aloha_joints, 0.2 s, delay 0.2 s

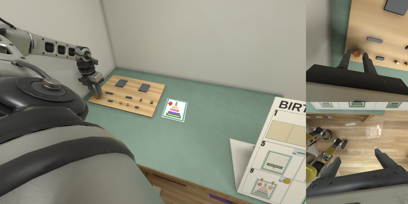R joints 131 71 -124 132 -78 86 11, 319 -270 1037, 0 0 -100, 71 -71 0, 100. L joints 49 106 -84 81 -72 59 1, 212 652 890, 0 0 -100, 51 -86 0, 35. Torso joints 445. Base. Head 49 44. Camera 94 62 1322, 47 55 -69, 75 -66 0
[0.861, 1.853, -1.473, 1.418, -1.255, 1.029, 0.026, 0.31, 2.279, 1.245, -2.163, 2.298, -1.356, 1.494, 0.193, 0.91, 0.445, 0.000, 0.000, 0.000, 0.855, 0.763]

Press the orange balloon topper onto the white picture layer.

[0.852, 1.844, -1.492, 1.420, -1.253, 1.001, 0.039, 0.31, 2.279, 1.245, -2.163, 2.298, -1.356, 1.494, 0.193, 0.91, 0.445, 0.000, 0.000, 0.000, 0.853, 0.762]
